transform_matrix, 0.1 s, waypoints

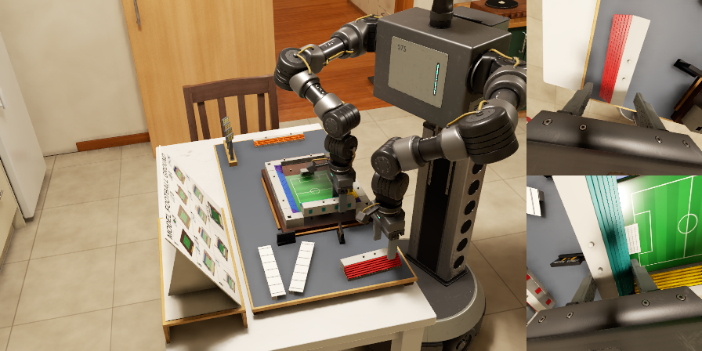R 441 13 101, 0 -1 -100, -40 -92 0, 56. L 481 246 109, 0 0 -100, -31 -95 0, 72. Base. Camera 1322 992 1090, -44 -70 -56, -82 56 -6
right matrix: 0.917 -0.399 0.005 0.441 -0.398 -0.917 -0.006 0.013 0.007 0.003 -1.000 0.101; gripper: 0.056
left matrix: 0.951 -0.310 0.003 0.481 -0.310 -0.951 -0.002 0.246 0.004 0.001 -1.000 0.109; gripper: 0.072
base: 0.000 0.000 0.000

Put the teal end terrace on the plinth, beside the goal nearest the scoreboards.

right matrix: 0.918 -0.396 0.001 0.442 -0.396 -0.918 -0.004 0.014 0.003 0.004 -1.000 0.099; gripper: 0.046
left matrix: 0.951 -0.310 0.003 0.481 -0.310 -0.951 -0.002 0.245 0.004 0.001 -1.000 0.109
base: 0.000 0.000 0.001
